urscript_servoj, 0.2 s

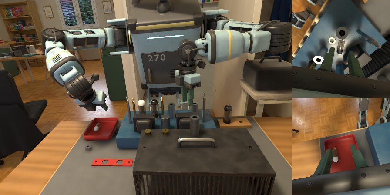R joints 127 48 -124 98 122 -94 40, 378 -306 320, -65 -1 -76, 0 100 0, 44. L joints 114 29 -93 120 86 -88 29, 392 83 347, 0 0 -100, 88 47 0, 32. Torso joints 412. Base. Camera 1102 21 691, -90 -14 -41, -11 99 -9
servoj([2.2215, 0.8445, -2.1632, 1.7092, 2.1315, -1.6397, 0.7062]) # right
rq_move(153) # right
servoj([1.9889, 0.5142, -1.6179, 2.0970, 1.5084, -1.5337, 0.4988]) # left
rq_move(181) # left
set_torso([0.412])
set_base([0.000, 0.000, 0.0000])

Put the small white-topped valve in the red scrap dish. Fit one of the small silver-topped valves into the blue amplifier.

servoj([2.3394, 0.8882, -2.0982, 1.8920, 2.0774, -1.5572, 0.8688]) # right
servoj([1.9904, 0.5119, -1.6194, 2.0986, 1.5040, -1.5357, 0.5028]) # left
set_base([0.000, 0.000, 0.0001])
